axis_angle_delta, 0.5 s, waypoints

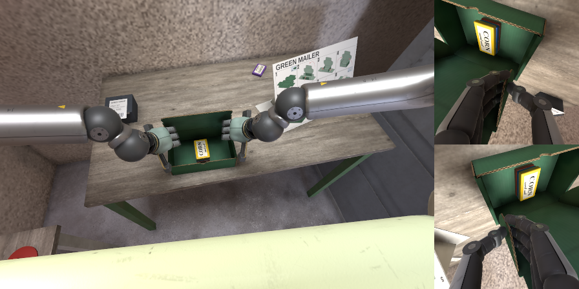R 526 -96 956, 53 27 -81, -1 95 31, 0, tips 0 -7 144, 23 6 146, 0 7 147, -23 9 146. L 513 119 957, 56 -19 -80, -14 94 -32, 0, tips 0 8 143, 23 -3 146, 0 -7 146, -23 -8 146. Base. Head -6 58. Camera 123 -7 1540, 52 -5 -85, -10 -99 0

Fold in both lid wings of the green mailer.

right position: -1.7 -1.1 -2.5; rotation: 0.01 -0.73 0.69 15.3; thumb: 0.0 2.1 -1.3; index: 0.0 -1.0 -0.6; middle: 0.0 -1.4 -0.7; ring: 0.0 -1.5 -0.7
left position: -1.7 1.0 -2.4; rotation: 0.12 -0.73 -0.67 15.2; thumb: 0.0 -2.1 -1.2; index: 0.0 0.9 -0.4; middle: 0.0 1.4 -0.7; ring: 0.0 1.6 -0.7
base: 0.0 0.0 0.0
head: -0.2 0.0
